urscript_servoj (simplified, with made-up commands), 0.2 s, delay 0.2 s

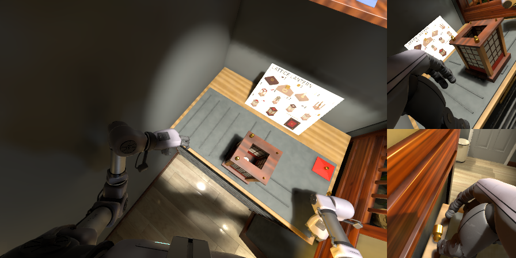R joints -24 49 74 46 -95 -148, 65 -663 40, -19 -41 -89, -83 55 -8, 22, tips 15 20 125, 23 72 126, 5 44 74, -11 40 66, -27 38 60. L joints 4 14 131 -124 100 153, 330 89 323, -5 -18 -98, -51 85 -13, 63, tips 15 -7 124, 24 -86 126, 5 -86 126, -11 -40 66, -27 -38 59. Torso joints 642. Base. Camera 215 7 879, 36 5 -93, 13 -99 0
right: servoj([-0.4230, 0.8490, 1.2883, 0.8113, -1.6621, -2.5912])
right: rq_move(196)
right: set_thumb([0.015, 0.020, 0.125])
right: set_index([0.023, 0.072, 0.126])
right: set_middle([0.005, 0.044, 0.074])
right: set_ring([-0.011, 0.040, 0.066])
right: set_little([-0.027, 0.038, 0.060])
left: servoj([0.0619, 0.2526, 2.2839, -2.1690, 1.7480, 2.6754])
left: rq_move(87)
left: set_thumb([0.015, -0.007, 0.124])
left: set_index([0.024, -0.086, 0.126])
left: set_middle([0.005, -0.086, 0.126])
left: set_ring([-0.011, -0.040, 0.066])
left: set_little([-0.027, -0.038, 0.059])
set_torso([0.642])
set_base([0.000, 0.000, 0.0000])

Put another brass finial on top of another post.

right: servoj([-0.3103, 0.7788, 1.1100, 0.7021, -1.6412, -2.7082])
right: set_thumb([0.015, 0.021, 0.125])
right: set_ring([-0.011, 0.040, 0.067])
left: servoj([0.0610, 0.2518, 2.2845, -2.1695, 1.7482, 2.6753])
left: rq_move(86)
set_base([0.000, 0.000, 0.0004])
